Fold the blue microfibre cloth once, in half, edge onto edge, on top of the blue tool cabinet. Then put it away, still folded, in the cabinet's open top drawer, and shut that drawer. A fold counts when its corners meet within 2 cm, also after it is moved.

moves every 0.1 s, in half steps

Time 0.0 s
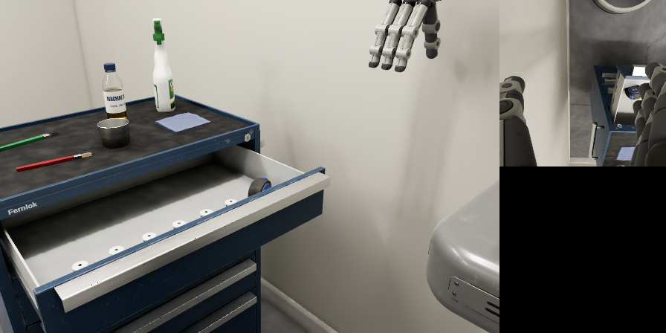C524 R588535480500600500424500435152t500408676i530590678m500590678r470590678e597440385

hold
Ri500503499r500503499
Ri500513494r500513494
Ri500520490r500520490
Ri500528483r500528483
Ri500522485r500522485
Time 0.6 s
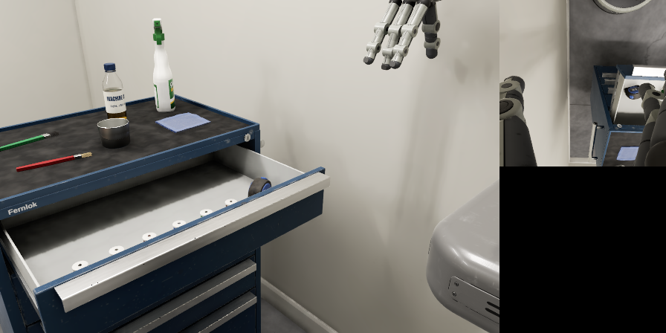C524 R588535480500600500424500435152t500407676i530615665m500590678r470615665e597440385

Ri500512490r500512490
Ri500506494r500506494
Ri500504496r500504496
Rt500501500i500505495m500499500r500505495
R494500502500504500500t500509500m500491500
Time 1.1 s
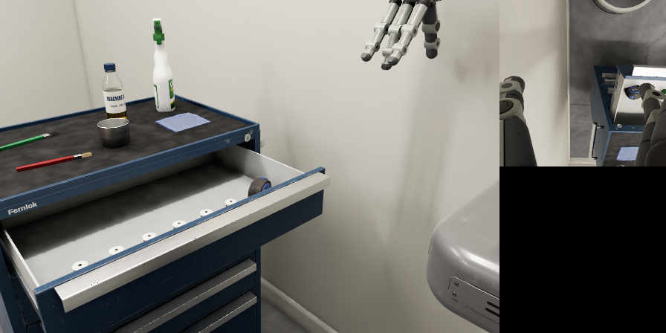C524 R588535480500600500424500435152t500408676i530620661m500590678r470620661e597440385

R484500507498510498500t500512500m500488500
R469502515496522496500t500511500m500489500
R451504524494534496500t500509499m500490499
R439506529492542496500t500508499m500489499
R431506533490546494500t500507499m500489499
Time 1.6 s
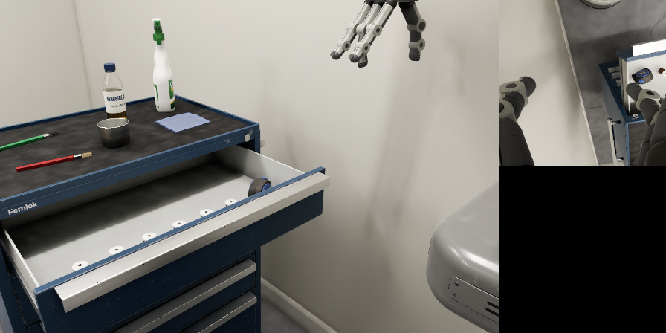C524 R576535486503600494408500460122t500424676i530619662m500570678r470619662e593443394

R430506535490548494500t500506500m500488500
R428508535490548496500t500507500m500487500
R429508533490550498500t500508500m500487500
R431508533490550498500t500509500m500488500
R429510533488548501500t500509500m500488500
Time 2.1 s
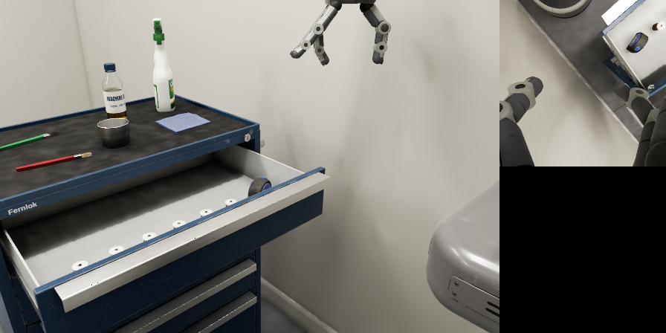C524 R556537495500598482400502508095t500434676i530619662m500552678r470619662e584454412

R429512533488548503500t500509500m500488500
R432512535490548502500t500509500m500488500
R431512533490548504500t500510500m500489500
R431512533490550506500t500510500m500495500
R431514533490550506500t500510500m500496500
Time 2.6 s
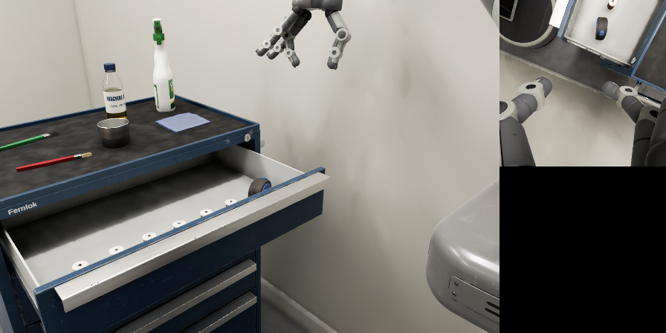C524 R536541504487596474415503553068t500447676i530619662m500538678r470619662e575469427

R431516533492550506500t500511500
R431516533492548508500t500512500
R431514533492548510500t500511500
R431516533494550510500t500502499i500505496m500495499r500505496
R431518533497550512500t500503500i500506495m500499500r500505495
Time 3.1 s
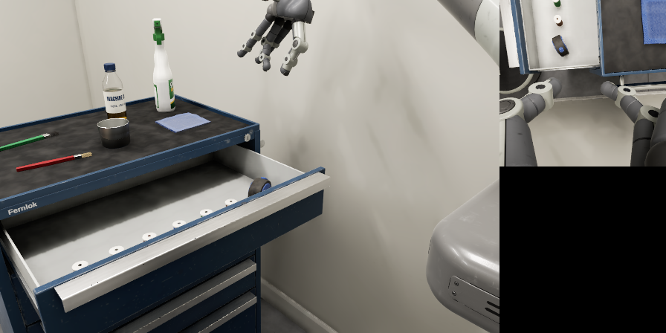C524 R516545513469592477449504586052t500459676i530620661m500534677r470620661e569483435

R431516531497550512500t500503500i500505496m500497500
R433518533497552512500t500507499i500500499m500493499r500501499
R431520533499550512500t500501500i500501499m500499500r500504496
R431520531501550514500t500501500i500503497m500503500r500503497
R431522531501552514500i500505496
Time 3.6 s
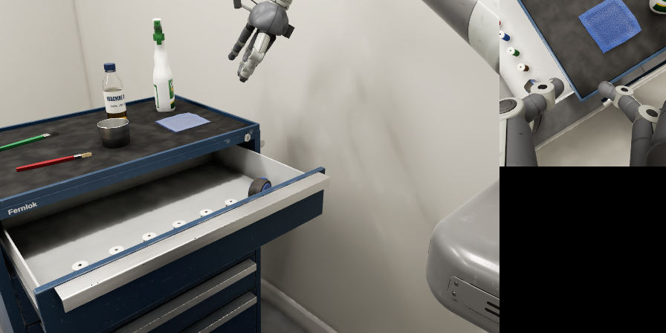C524 R496551522452587493495504600047t500462676i530622660m500533677r470619662e565485435

R431522531503552512500i500505496m500504501r500503497
R431522533505550512500i500503497r500507494
R427522531505550512500i500501499
R429524531507552512500i500501499
R429526531506552508500r500503497
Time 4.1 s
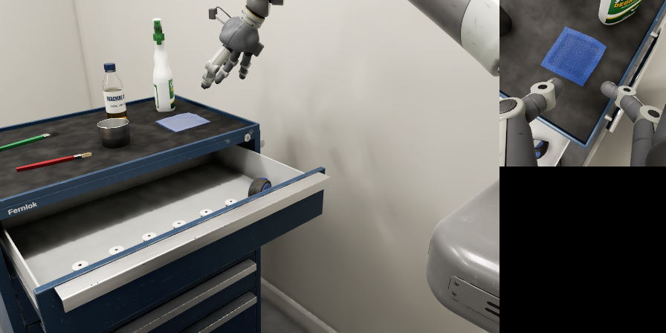C524 R478557530446583517537505593050t500462676i530623659m500536678r470624658e556484430

R427524531504552506500
R429524531504550504500
R435524531504546500500
R449518524504536500500
R465512516504524500500
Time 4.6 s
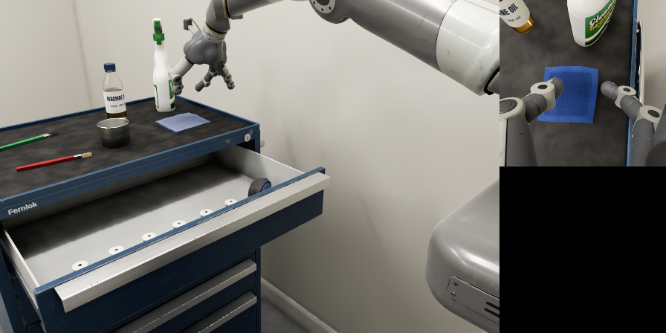C524 R459565538458581540574505567050t500462676i530623658m500536678r470625657e539498426

R482504511504514500500
hold
hold
hold
R500500500
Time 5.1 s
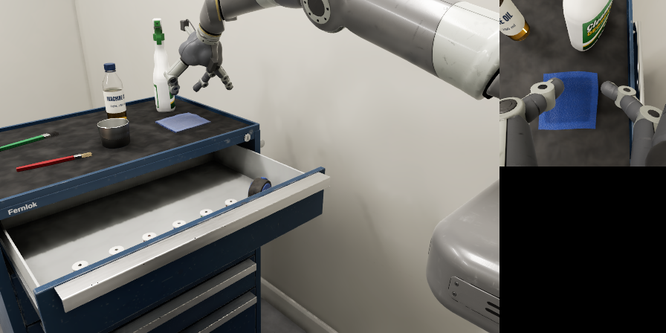C524 R458565539460581543576504564050t500462676i530623659m500536678r470625657e537501426

R502508500498500500500
R508520500496500498500
R514538499494500494500
R516550497492500492500
R516554499492500492500
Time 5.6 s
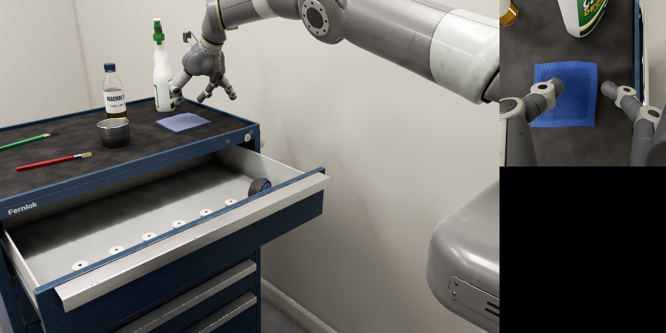C524 R460574539463585538577505564050t500462676i530623659m500536678r470625657e537506428

R516550499492500492500
R510540498
R504530498498500498500
R502518498
R500510502
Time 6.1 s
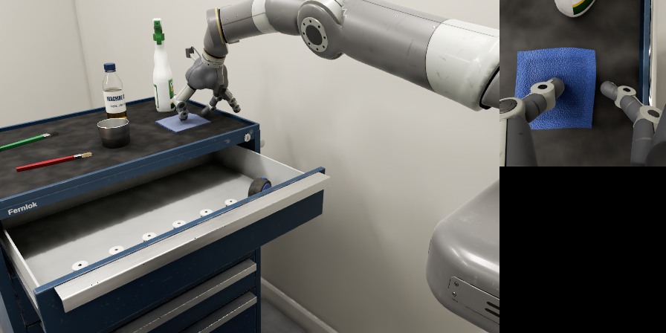C524 R462583539466587535577504564050t500462676i530623658m500535678r470625657e537512430

R500506500
hold
hold
Rt500504500m500496500
Rt500505500m500495500
hold
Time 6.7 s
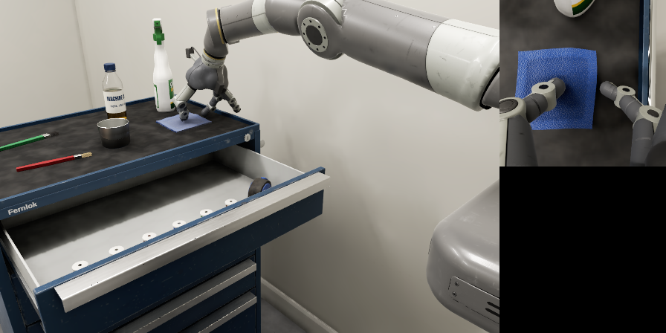C524 R463583539466587536577504564046t500464676i530623659m500534678r470625657e537512430

Rt500505500m500495500
Rt500505500m500495500
hold
Rt500505500m500495500
Rt500505500
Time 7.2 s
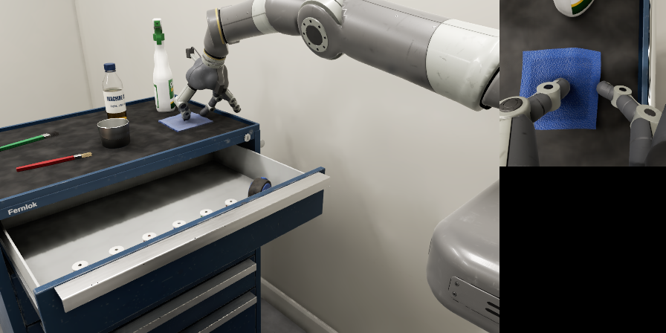C524 R463583539466587536577504564035t500471676i530623659m500529678r470625657e537512430

Rm500495500
Rt500504500
Rt500504500m500496500
Rt500504500m500496500
Rt500504500m500496500
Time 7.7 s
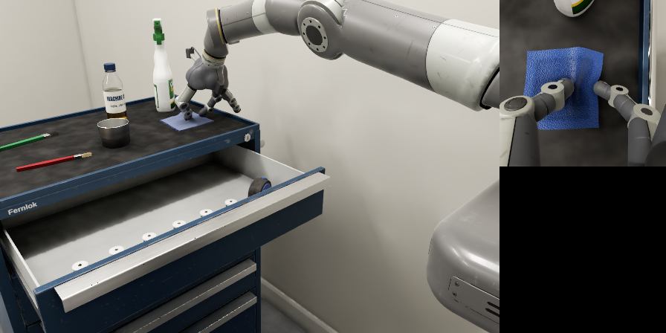C524 R463583539466587536577504564025t500476676i530623658m500525678r470625657e537512430

Rt500504500m500496500
Rt500504500m500496500
Rt500504500m500496500
Rt500504500m500496500
Rt500504500m500496500
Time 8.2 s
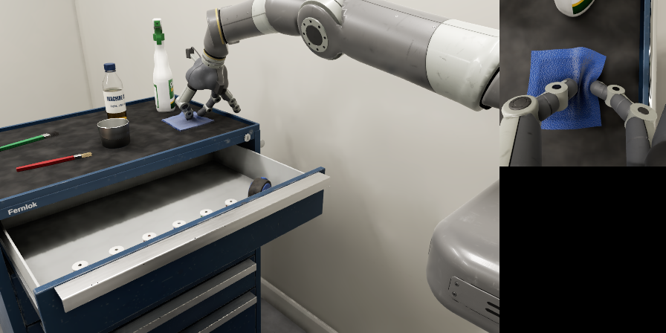C524 R462583539466587536577504564017t500481676i530623658m500521678r470625657e537512430

Rt500504500m500496500
Rt500504500m500496500
Rt500504500m500496500
Rt500504500m500496500
Rt500504500m500496500
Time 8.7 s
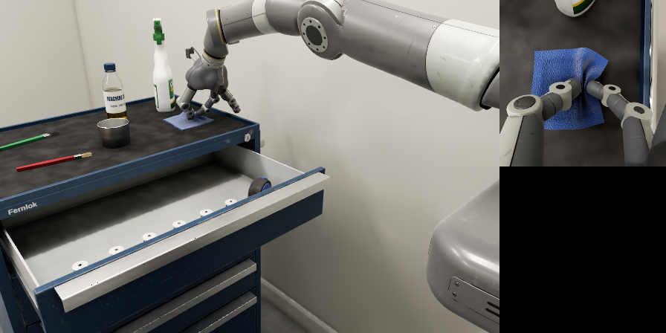C524 R462583538466587535577504564005t500486676i530623659m500515678r470625657e537512430

Rt500505500m500495500
Rt500505500m500495500
Rt500505500m500494500
Rt500501499m500493499
Rt500505498i500501499m500494497r500499501
Rt500509496i500499501m500488495r500495504
Rt500513495i500494505m500483492r500493506
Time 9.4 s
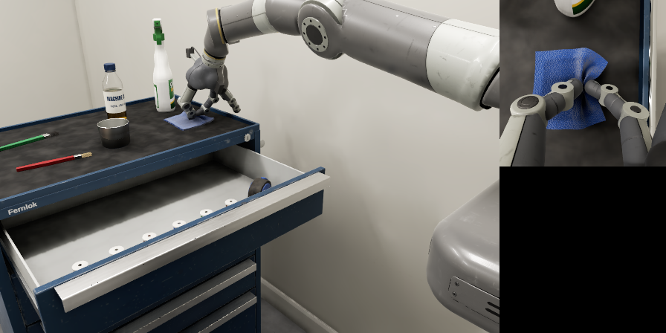C524 R462583539466587535577504564001t500488677i530622659m500513679r470623658e537512430

R500502500i500491507r500492506
R500494500500500498500i500491507m500482492r500492506
R502482500502500496500i500492506r500492506
R502462496504500494500t500509497i500492505m500487495r500492505
R502444492508500492500t500506498i500493504m500490497r500492505
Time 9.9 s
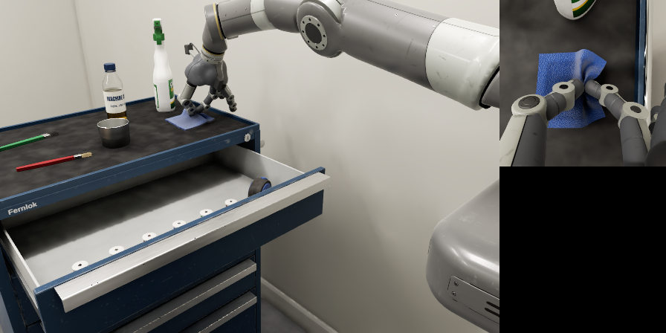C524 R463579538468587537577501564000t500489676i530610668m500513679r470611667e536510429

R499436486510500490500r500492505
R497436480509500488500i500496502m500490496r500493504
R491442474513500483500t500507497i500495502m500489495r500494503
R485454469515500479500t500508497i500494503m500488495r500495503
R474478461515500479500t500509496i500494503m500486494r500495503
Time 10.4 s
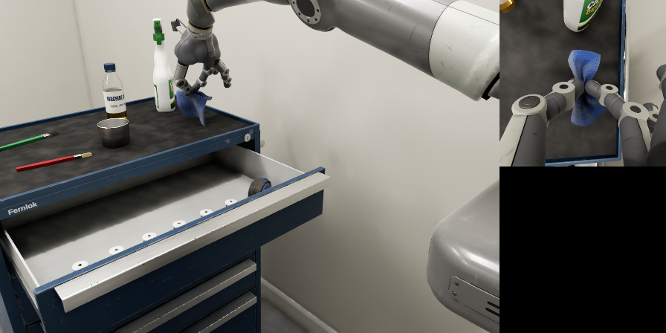C524 R461563533480586547576484563001t500489677i530602673m500513679r470601673e530499418

R466504461515500481500t500510496i500495503m500485494r500495503
R464528466t500511495i500495502m500483492
R465542470t500508497i500496502m500488495r500496501
R467546473498502504500t500506497i500500499m500490496r500500499
R471544475492500508500i500504498r500503498
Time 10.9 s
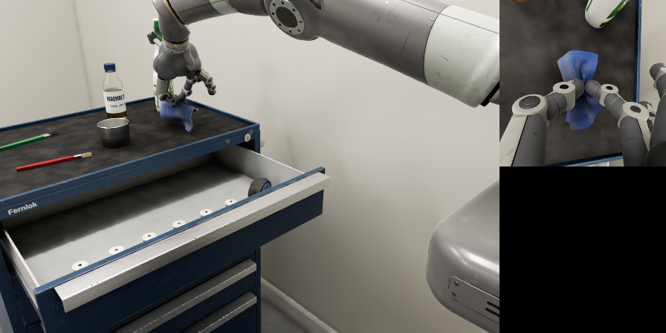C524 R452570523486584552575475561000t500490676i530595676m500513679r470595676e522502410

R477534481492500510500i500505498r500506498
R488520491494500508500
R494508494i500503499r500503499
R498502498t500506498
R500500500498500500500r500501499
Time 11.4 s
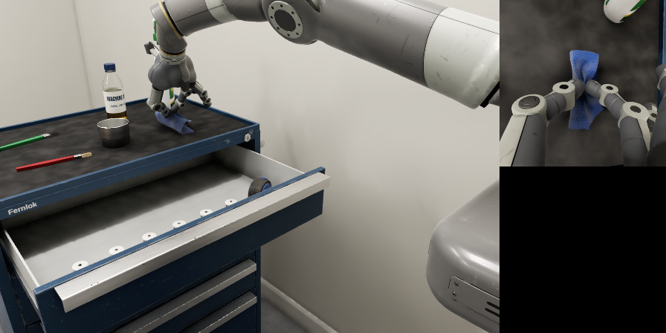C524 R448575520481586548576481563000t500490676i530602673m500513679r470601673e522503410

hold
hold
hold
hold
R504502500498504504500i500501499
R508506500494508508500
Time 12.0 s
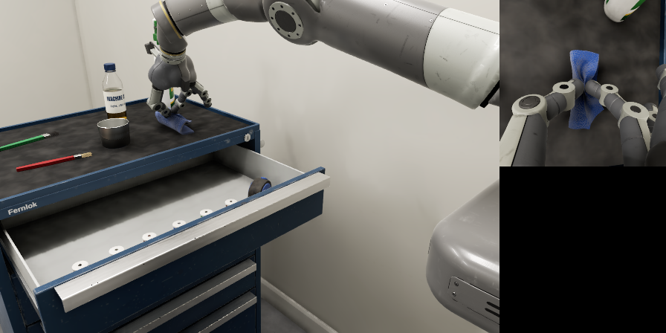C524 R448575520481586547576482562000t500490676i530602673m500513679r470602673e522503411

R512510499493512512500
R516512501491514512500
R516514505492510508500
R516516507496504504500
R510514506
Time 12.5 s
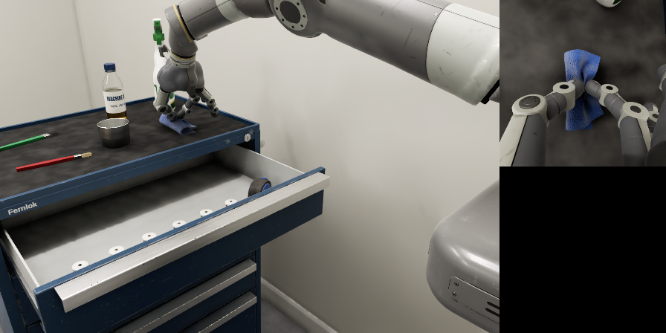C524 R452579521478587543583494555000t500490676i530603672m500513679r470602673e524501412

R504508502
R502504500
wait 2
Rr500501500
Rt500496499i500506497m500499498r500506497
Rt500479500i500515490m500516499r500515491
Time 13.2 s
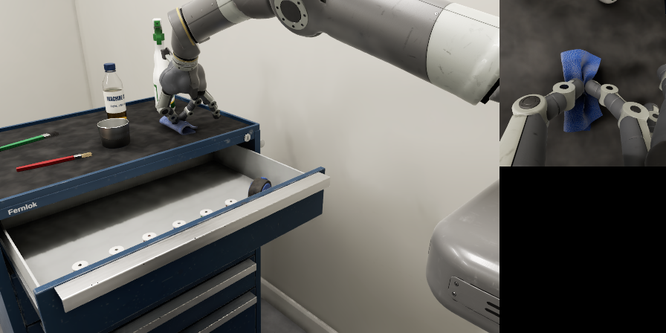C524 R453580522477587543583494555001t500489676i530604672m500513679r470604672e524501412

Rt500472500i500519487m500527499r500519487
Rt500473500i500515489m500527500r500513490
Rt500480499i500510492m500517500r500507494
Rt500489499r500505496
Ri500502498
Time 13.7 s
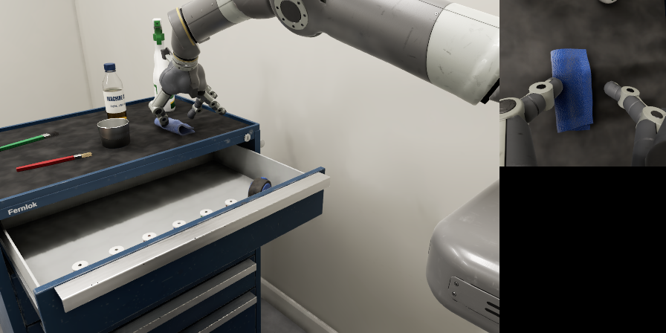C524 R453580522477587543583494555059t500458676i530624657m500541678r470620661e524501412

Rr500505496
hold
hold
R500498500r500501499
hold
R500496500
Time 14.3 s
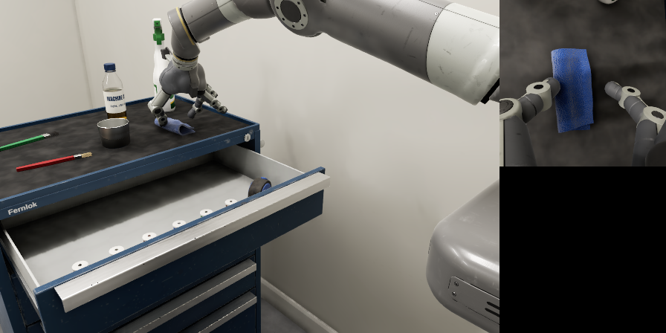C524 R453580522477587543583494555062t500456676i530625657m500542678r470623659e524501412

R500494500
R498492500
R498492498
R496492498
R496492496
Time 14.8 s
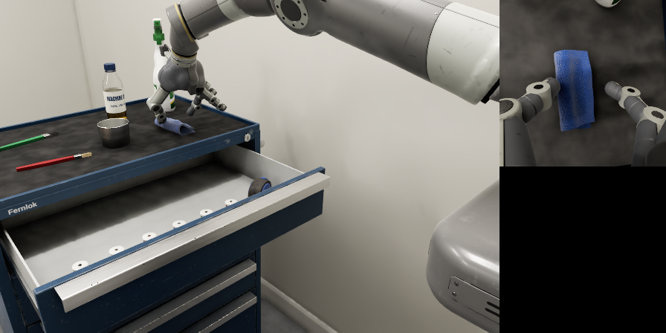C524 R452578521477587543583494555062t500456676i530625657m500542678r470623659e524500412

R494494496498500502500
R494494496496500504500
R494496494496500506500
R492496494498500506500
R494496496498500504500
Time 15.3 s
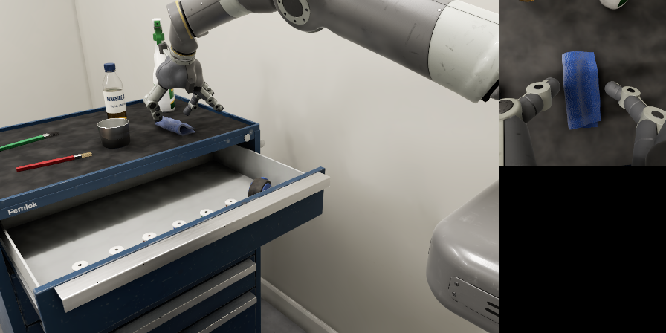C524 R450577520474587541583499556062t500456676i530625657m500542678r470623659e525499412

R496498498498500502500
hold
R498500498
hold
hold
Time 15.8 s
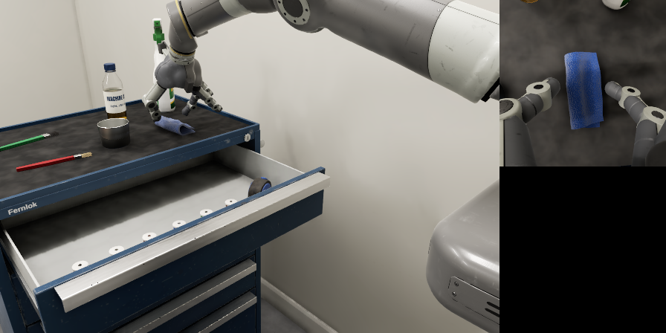C524 R449577519473587541583500556062t500456676i530625657m500542678r470623659e525499412

R502504500500496500500
R504510500500490500500
R506516500500486500500
R506522500500486500500
R502524500500490500500
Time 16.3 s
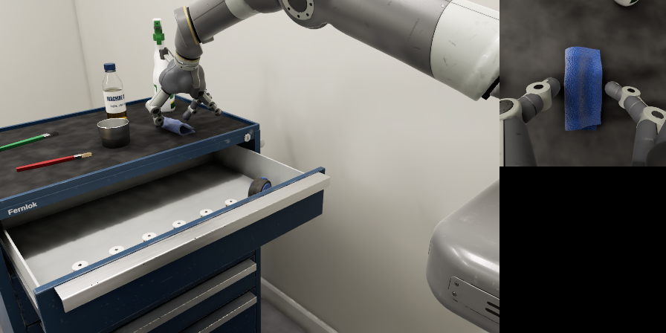C524 R450581519469587538577499564062t500456676i530625657m500542678r470623659e527498414

R500520500
R500516498498498502500
R502510500
R502504502500500500500
hold
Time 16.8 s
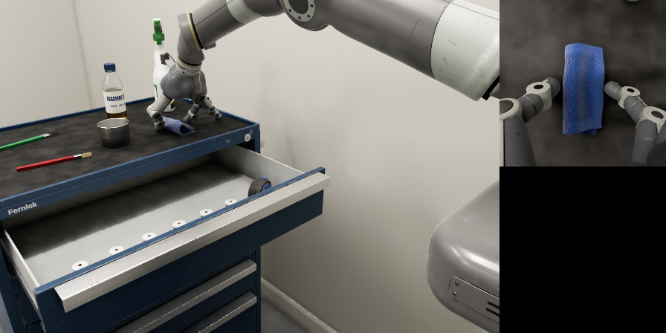C524 R450583519468587537576500565061t500457676i530625657m500541678r470623659e527499415

R500504500
hold
Rt500504500m500496500
Rt500505500m500495500
hold
Rt500505500m500495500
Rt500505500m500495500
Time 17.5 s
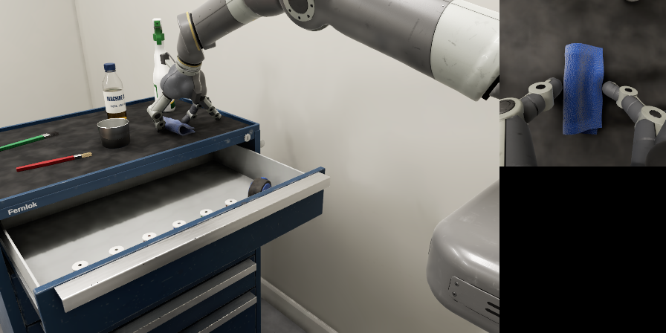C524 R450583519468587537576500565054t500460676i530625657m500537678r470623659e527499415

Rt500505500m500495500
Rt500505500m500495500
Rt500505500m500495500
Rt500505500m500495500
Rt500505500m500495500
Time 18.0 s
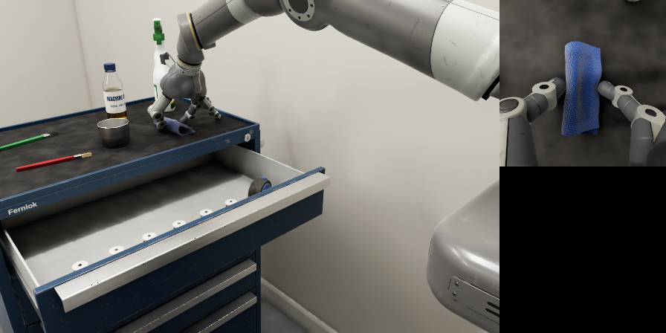C524 R450583519468587537576501565043t500465676i530625657m500530678r470623659e527499415

Rt500505500m500495500
Rt500505500m500495500
Rt500505500m500495500
Rt500505500m500495500
Rt500506500m500495500
